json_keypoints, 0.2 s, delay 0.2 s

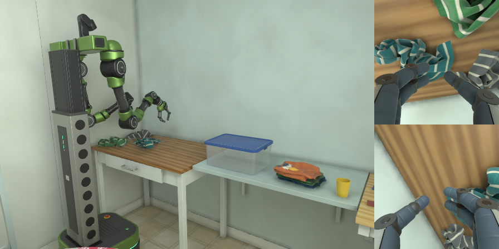R 620 -98 1003, 27 0 -96, -93 26 -27, 22, tips 0 -20 146, 12 19 146, -12 19 147. L 470 161 977, 24 0 -97, 25 97 6, 22, tips 0 20 145, 12 -19 147, -12 -18 147. Base. Camera -892 -1687 1400, 73 65 -20, 66 -75 -2
{"right": {"points": [586.6, -97.7, 1118.0, 639.2, -103.6, 1008.3, 600.0, -92.7, 997.0], "thumb": [0.0, -20.2, 145.6], "index": [11.5, 19.2, 146.5], "middle": [-11.5, 19.0, 146.6]}, "left": {"points": [441.2, 161.6, 1093.3, 475.0, 181.1, 977.9, 464.5, 140.9, 975.5], "thumb": [0.0, 20.1, 145.4], "index": [11.5, -19.0, 146.7], "middle": [-11.5, -18.4, 146.8]}, "base": [0.0, 0.0, 0.000]}

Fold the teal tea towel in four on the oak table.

{"right": {"points": [586.1, -100.6, 1118.1, 638.8, -106.1, 1008.4, 599.6, -95.1, 997.1], "thumb": [0.0, -19.7, 146.0], "index": [11.5, 19.4, 146.7], "middle": [-11.5, 18.7, 146.5]}, "left": {"points": [440.7, 158.8, 1093.9, 474.6, 178.9, 978.6, 464.0, 138.3, 976.1], "thumb": [0.0, 20.3, 145.9], "index": [11.5, -19.3, 146.8], "middle": [-11.5, -18.7, 146.9]}, "base": [4.3, 27.6, 0.002]}
